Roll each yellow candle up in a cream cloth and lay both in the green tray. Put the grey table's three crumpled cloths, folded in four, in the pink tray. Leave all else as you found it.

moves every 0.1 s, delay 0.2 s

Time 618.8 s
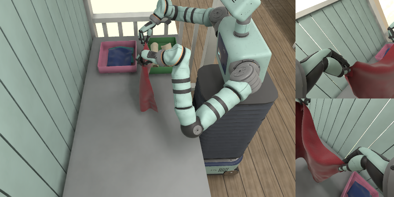C550 R496691503491595469404483476000t512533606i517544606m502543607e540693583 L495673442467588534589541479000t513466603i517455604m504456604e546702379

R500493500508511509500 L502519496501492498500
R500494499509511509500e490486488 L503519496501492499500
R500494499509510509500 L503517497501492499500
R501495499507508507500 L502514498501494498500
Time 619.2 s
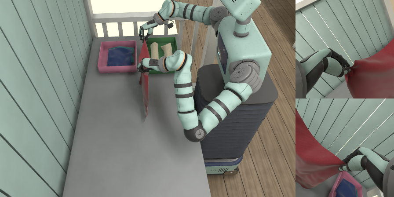C550 R495687505473595487405471490000t512533606i517544606m502543607e536683580 L496683439465588531592539493000t513466603i517455604m504456604e550709377

R502496500504506505500 L501509499501496499500
R502498501502503502500 L502504500
L502500501500499500500
R501498500
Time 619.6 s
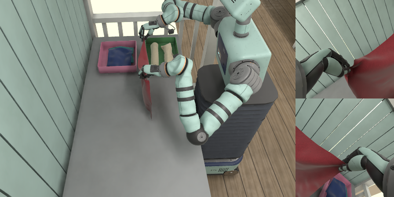C550 R495686505463593499407463498000t512533606i517544606m502543607e534678577 L496689438464588530593538502000t513466603i517455604m504456604e552712377

hold
hold
hold
hold
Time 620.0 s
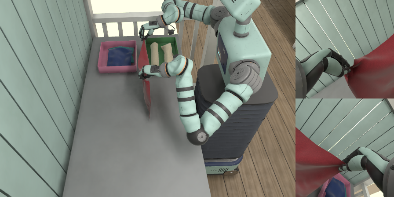C550 R495686505463593499407463498000t512533606i517544606m502543607e534678577 L496689438464588530593537502000t513466603i517455604m504456604e552712377

hold
hold
L501499501
hold
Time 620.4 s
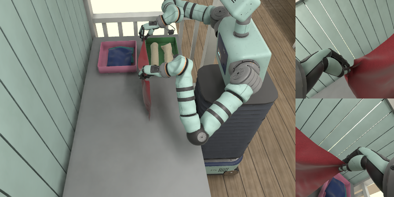C550 R495686505463593499407463498000t512533606i517544606m502543607e534678577 L496689438464588530593538502000t513466603i517455604m504456604e552712377

hold
hold
hold
hold
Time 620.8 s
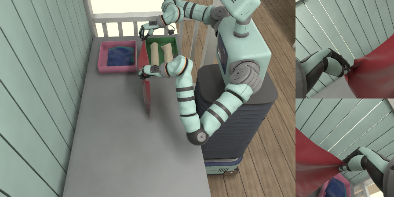C550 R495686505463593499407463498000t512533606i517544606m502543607e534678577 L496689439464588530593537502000t513466603i517455604m504456604e552712377

hold
hold
hold
hold
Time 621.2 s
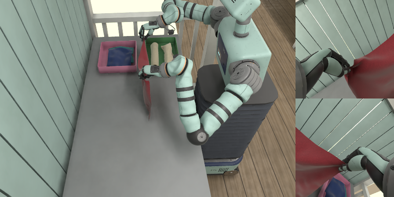C550 R495686505463593499407463498000t512533606i517544606m502543607e534678577 L496689439464588530593537502000t513466603i517455604m504456604e552712377

hold
R499501501 L499501499
R495504501 L497505497
R491508501500500501500 L493509496
R489511501 L490512496e506517507
R487513501500500501500 L488514496500500501500
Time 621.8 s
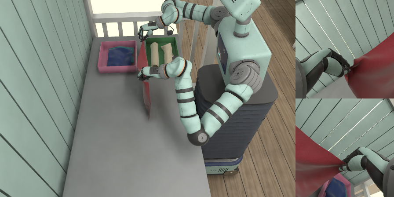C550 R492688506463593499407463498000t512533606i517544606m502543607e534681577 L494692437464588530593537502000t513466603i517455604m504456604e554715377

R485515501500500502500 L487515498500500502500
R484517500500500502500 L486516500500500502500
R484517500500500502500 L483516500500499502500
R484517500500500502500 L482517500500499502500
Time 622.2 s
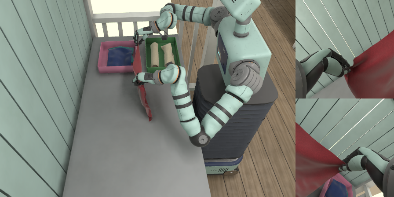C550 R485696506461592499408461498000t512533606i517544606m502543607e535689576 L488699436462588530592539502000t513466603i517455604m504456604e557722380

R484518500500500502500 L483518500500500502500
R483518500500500502500 L483517501500500502500
R482518500500500502500 L482517500500500502500
R482517500499500502500 L482518500500500502500
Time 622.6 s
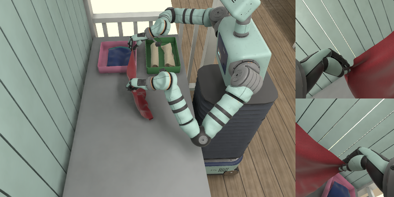C550 R476704505459591500409459498000t512533606i517544606m502543607e536695576 L479708436460587530591541502000t513466603i517455604m504456604e559727383

R482517500499500502500 L481518500
R482517500500500502500 L481517500500500502500
R483517500 L482517500
R483516500 L483516500
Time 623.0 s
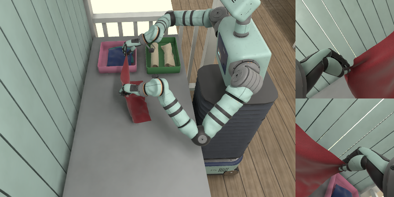C550 R469712505457591499410457498000t512533606i517544606m502543607e536698574 L471716436459586530591542502000t513466603i517455604m504456604e559729385

R483514500 L483514499
R483513501 L483514499
R483513500 L483514500500500501500
R484513500 L483513500
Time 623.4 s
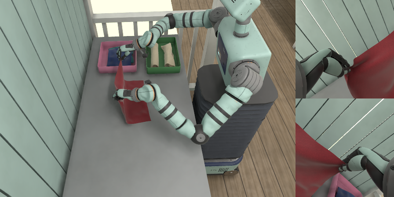C550 R459720505457590500410457498000t512533606i517544606m502543607e535701571 L462724436458586530590543502000t513466603i517455604m504456604e558730388

R484512500500500501500 L483512500
R484511500e496500491 L484511500
R485511500e496499492 L485511500
R488508500 L488508500
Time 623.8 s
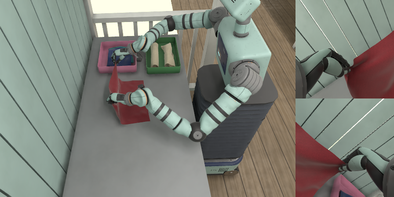C550 R451727505457590500410457498000t512533606i517544606m502543607e534702567 L453731435458586530590544502000t513466603i517455604m504456604e555729391

R492505500 L492504500
R497501501 L496501500
L500499500
hold
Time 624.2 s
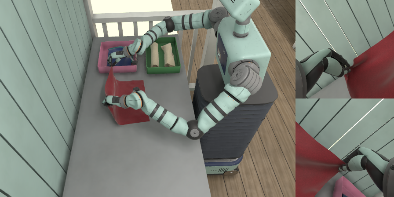C550 R447730505457590500410457498000t512533606i517544606m502543607e533702565 L449734435458586530590544502000t513466603i517455604m504456604e553728393

R501498500
hold
hold
hold
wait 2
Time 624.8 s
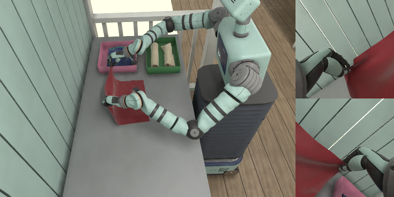C550 R447730505456590500410456498000t512533606i517544606m502543607e533703565 L449734435458586530590544502000t513466603i517455604m504456604e553728393

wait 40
R507499500499499500500 L506499501
R512500501498499500500 L512499502499501500500
R518502502497499500500 L517499502497503500500
R523505501497498500500 L521500502496504500500
R524509501497498500500 L524503502496504499500
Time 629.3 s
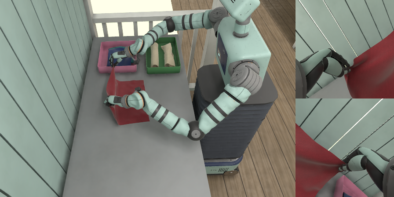C550 R451731505457590496410456498000t512533606i517544606m502543607e535704569 L453734436458586529590544499000t513466603i517455604m504456604e556730391

R524511502498498500500 L524506503496504498500
R523512502498498500500e511508512 L523509503496504498500
R521513502498498500500e510507511 L523510502496504498500
R520514502498498499500e510508509 L521511502496504497500
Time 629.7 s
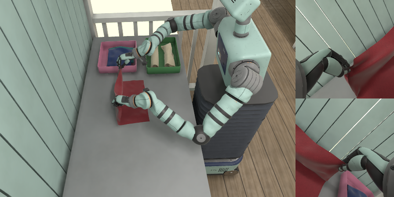C550 R460735505456590492410456497000t512533606i517544606m502543607e539708573 L462737437461588526590542492000t513466603i517455604m504456604e560732388

R518515502499498499500e509509507 L519512502496505497500
R516515501499498499500e509508506 L517512503495505498500
R515516501499498499500e508508506 L516513503495504498500
R514516502499498498500 L515514502496504497500
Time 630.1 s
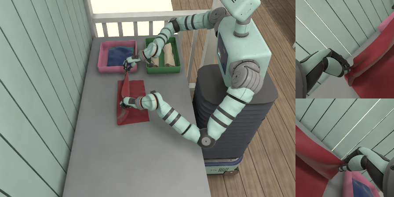C550 R469743506458590488410457495000t512533606i517544606m502543607e545713579 L472743438466591522591538482000t513466603i517455604m504456604e567734384

R514515502499498498500 L514514503496505497500
R513513502499498499500 L513513502496505497500
R513512501499498500500 L513512502496504497500
R513511501499498500500 L513510502496504498500
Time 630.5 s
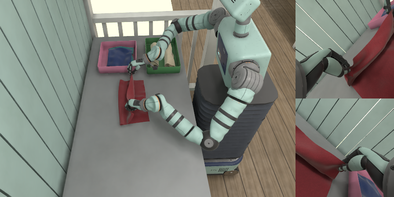C550 R475750507460591486409459493000t512533606i517544606m502543607e548715581 L477750439471594518591533475000t513466603i517455604m504456604e569735383

R512511501499498500500 L512509502497505498500
R511509501 L512509502497505497500
R510509501499499500500 L511508501497505497500
R509509501499498500500 L510507501497505497500
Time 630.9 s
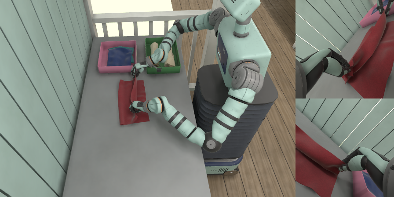C550 R480755507460590484409459491000t512533606i517544606m502543607e552719583 L483755439475596515590528467000t513466603i517455604m504456604e571735381

R508508501 L510506501497504497500
R508507501e503501501 L509506501498504498500
R507506500 L507506501498504498500
R506506500 L506505501498504498500
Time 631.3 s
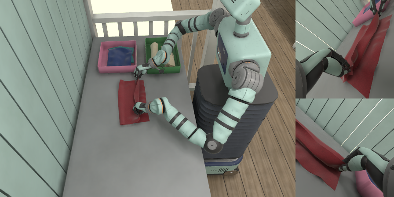C550 R483760508461590482410459490000t512533606i517544606m502543607e555721584 L487759440480597512588523459000t513466603i517455604m504456604e572734379

R505506500 L506504501498504498500
R504503500 L504503500499503499500
R503501501 L503501500500502499500
R502500500
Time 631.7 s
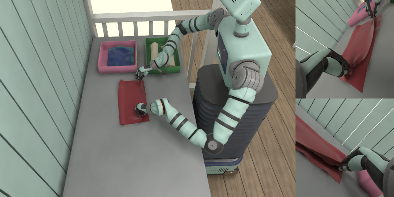C550 R486763508461590482410459490000t512533606i517544606m502543607e557722585 L490762440484598510586519453000t513466603i517455604m504456604e573733377

R501499500
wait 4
Rt501516495i500490496m501495497 Lt501492497i500505498m500501499
Rt501506498i500499499m501502498 L501499500t501500499i500498499m500495500
Rt500494498i500511500m501511499 Lt500509501i500491501m500489501
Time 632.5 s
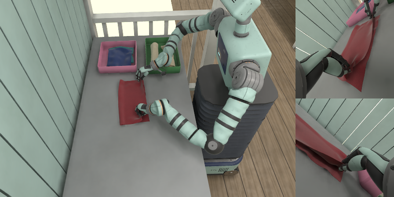C550 R486763508461590482410459490000t513533606i518544606m503543607e557723585 L490762440484598511586519452000t513466603i517455605m504456604e573733377

Rt500489498i500513500m501512499 Lt500513501i500488501m500487501
Rt500488498i500511499m500510499 Lm500491501
Rt500492500i500504500m500505500
Rt500497500m500501500
